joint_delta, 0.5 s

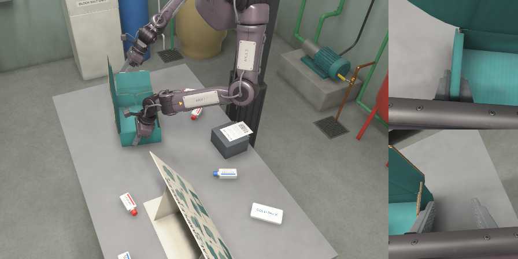R joints -22 41 -24 110 1 -36 58, 420 -221 121, 64 10 -76, -9 -97 -21, 59. L joints 6 23 -43 81 -10 -48 47, 465 120 23, 41 -7 -91, -16 -99 0, 9. Torso joints 934. Base. Camera 651 1155 1118, -28 -65 -70, -93 37 3

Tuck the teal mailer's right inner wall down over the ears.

R567410420494550429432501 L499502495499510507498497 B500500500
